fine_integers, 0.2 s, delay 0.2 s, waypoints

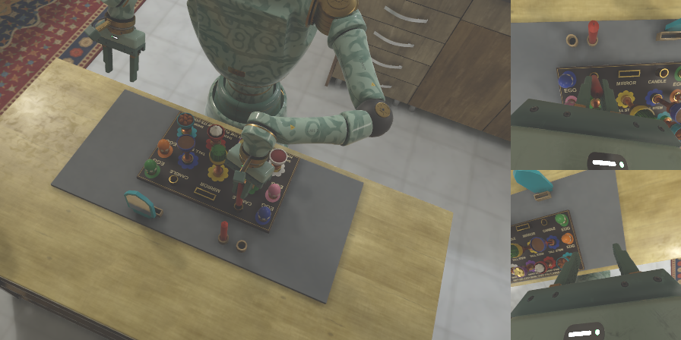R 447 -212 254, 29 0 -96, 0 -100 0, 60. L 576 188 136, 26 -7 -96, -26 -96 0, 17. Base. Camera 1069 329 1096, -50 -12 -86, -37 92 9
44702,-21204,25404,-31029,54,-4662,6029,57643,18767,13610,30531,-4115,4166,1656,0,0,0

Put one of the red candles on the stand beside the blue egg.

44641,-21206,25441,-31066,63,-4602,6029,57634,18705,13060,30489,-4209,4240,932,-1,-57,1
